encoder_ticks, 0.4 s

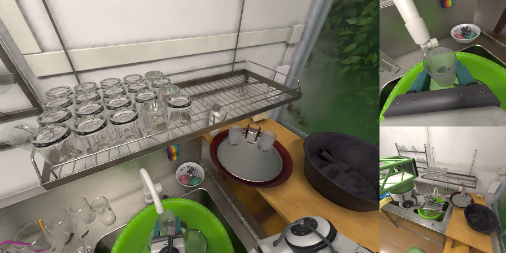R joints 32 48 -134 97 -23 -87 -63, 781 185 387, 87 -7 -48, -8 -100 0, 60. Torso joints 611. Base. Head -15 38. Camera 526 173 1015, 76 -21 -62, -26 -97 0
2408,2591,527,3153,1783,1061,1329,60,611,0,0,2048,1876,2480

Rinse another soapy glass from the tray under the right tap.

2360,2586,575,3101,1804,1090,1325,50,611,0,0,2048,1876,2480
